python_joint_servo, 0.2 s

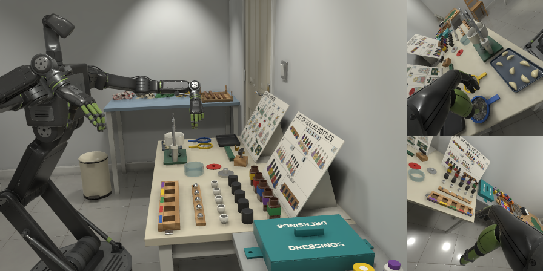R joints 120 99 -91 122 -93 82 -157, 364 -425 313, -1 0 -100, 100 0 -1, 96, tips 15 -12 123, 21 106 124, 4 106 125, -13 107 122, -28 104 102. L joints 65 51 -56 42 106 -87 -90, 531 437 92, -1 1 -100, -26 96 1, 29, tips 15 -25 124, 24 -69 125, 6 -69 125, -10 -40 66, -22 -39 59. Torso joints 433. Base. Camera 949 -1476 597, -18 94 -28, 98 18 -3
right.servo_j([2.093, 1.726, -1.596, 2.124, -1.628, 1.440, -2.737])
right.gripper.move(0.096)
right.move_thumb(0.015, -0.012, 0.123)
right.move_index(0.021, 0.106, 0.124)
right.move_middle(0.004, 0.106, 0.125)
right.move_ring(-0.013, 0.107, 0.122)
right.move_little(-0.028, 0.104, 0.102)
left.servo_j([1.127, 0.884, -0.971, 0.725, 1.842, -1.518, -1.569])
left.gripper.move(0.029)
left.move_thumb(0.015, -0.025, 0.124)
left.move_index(0.024, -0.069, 0.125)
left.move_middle(0.006, -0.069, 0.125)
left.move_ring(-0.010, -0.040, 0.066)
left.move_little(-0.022, -0.039, 0.059)
torso.move(0.433)
base.move(0.000, 0.000, 0.000)

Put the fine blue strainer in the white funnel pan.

left.servo_j([1.092, 0.898, -0.963, 0.757, 1.849, -1.495, -1.567])
left.move_little(-0.021, -0.039, 0.059)
